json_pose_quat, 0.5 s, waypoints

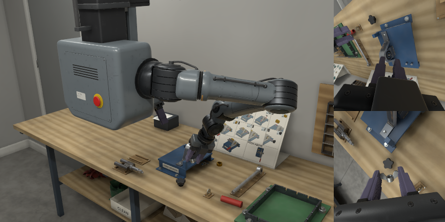R 319 -118 136, -1 47 -88, 75 -58 -32, 38. L 406 123 224, 0 -50 -86, 48 76 -44, 20. Base. Camera -702 -908 818, 70 63 -34, 66 -75 -3
{"right": {"position": [0.319, -0.118, 0.136], "rotation": [0.224, -0.882, -0.402, -0.098], "gripper": 0.038}, "left": {"position": [0.406, 0.123, 0.224], "rotation": [0.066, 0.241, 0.935, -0.251], "gripper": 0.020}, "base": [0.000, 0.000, 0.000]}

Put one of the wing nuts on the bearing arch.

{"right": {"position": [0.366, -0.036, 0.186], "rotation": [0.272, -0.698, -0.618, -0.238], "gripper": 0.026}, "left": {"position": [0.385, 0.064, 0.234], "rotation": [0.007, 0.014, 0.927, -0.375]}}
